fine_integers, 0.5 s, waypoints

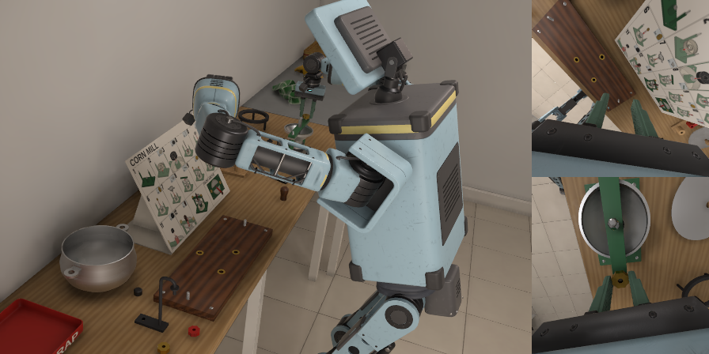R 514 -563 172, 1 1 -100, 96 26 1, 28. L 475 179 278, 1 0 -100, 76 -65 1, 39. Base. Camera -292 1449 1020, 38 -80 -47, -88 -47 10
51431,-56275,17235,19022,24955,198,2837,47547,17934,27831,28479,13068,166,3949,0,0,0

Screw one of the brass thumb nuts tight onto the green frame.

51471,-56175,17251,29361,11395,232,1837,47564,17951,27806,28480,13067,158,3949,0,11,2
